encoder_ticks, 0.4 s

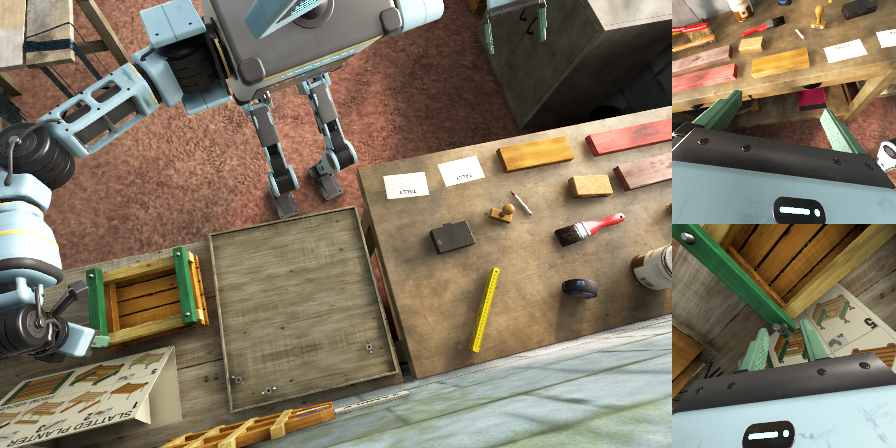R joints 138 75 -101 65 -87 94 -149, 487 -646 131, 0 1 -100, 65 76 1, 43. L joints -6 29 90 137 97 -88 133, 255 520 183, 81 -11 -58, -39 -84 -39, 110. Torso joints 315. Base. Camera 730 -250 964, -28 17 -94, 44 90 3
3615,2903,895,2792,1057,3121,347,43,1979,2374,3075,3607,3154,1046,3558,110,315,0,0,2048

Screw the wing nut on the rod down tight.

3615,2902,896,2792,1057,3121,346,0,1979,2374,3074,3607,3154,1046,3558,110,315,0,0,2048
